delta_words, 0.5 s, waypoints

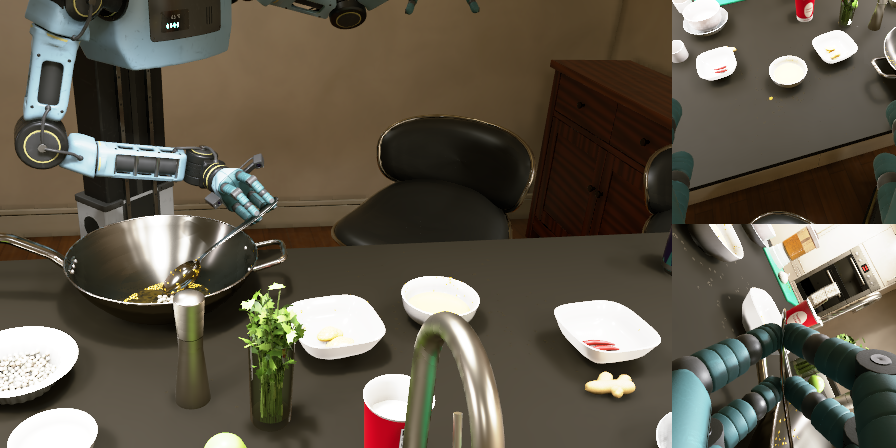R -109 548 1212, 65 5 -76, -34 -88 -34, 0, tips 19 -7 130, 19 5 130, -19 6 131, -19 -6 130. L 224 203 1495, -2 55 -84, -99 8 8, 112, tips 19 66 131, 19 -66 131, -19 -66 131, -19 66 131. Camera 671, 2 43 90, 100 -5 0

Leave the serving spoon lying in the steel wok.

R right 1 down 11 away 1 tipleft 1t500518490i500472480m500473483r500530480 L right 0
